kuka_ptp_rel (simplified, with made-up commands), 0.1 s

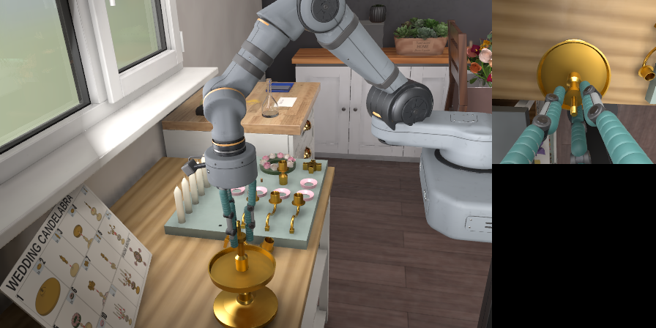R joints 7 -39 35 104 -12 49 153, 524 181 200, -2 0 -100, 71 -70 -2, 27. Torso joints 795. Camera 263 933 746, 27 -86 -43, -96 -27 -7

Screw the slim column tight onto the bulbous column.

PTP_REL {A1 0.57, A2 -0.98, A3 -0.03, A4 -0.04, A5 -0.37, A6 -0.09, A7 -9.91}
GRIP(42.5)
